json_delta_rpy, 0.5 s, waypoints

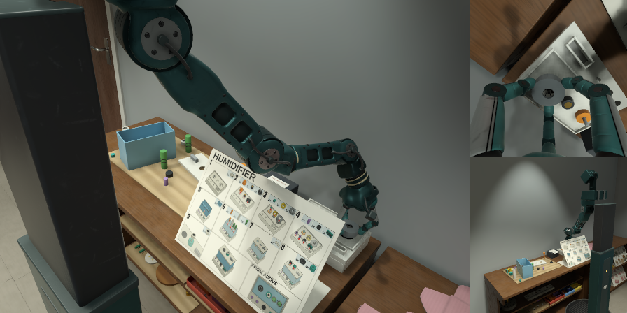R 541 -244 80, 0 0 -100, -25 97 0, 50, tips 0 -33 152, 29 16 152, -29 17 152. Base. Camera -245 -473 752, 64 56 -52, 68 -73 5

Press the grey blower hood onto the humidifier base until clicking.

{"arm": {"position": {"x": 0.3, "y": -0.1, "z": -11.0}, "rotation": {"roll": 0.0, "pitch": -0.1, "yaw": 0.0}, "grip": 0.24, "thumb": {"thumb_x": 0.0, "thumb_y": 13.8, "thumb_z": -4.4}, "index": {"index_x": -18.2, "index_y": -10.6, "index_z": -7.4}, "middle": {"middle_x": 18.2, "middle_y": -10.5, "middle_z": -7.4}}}
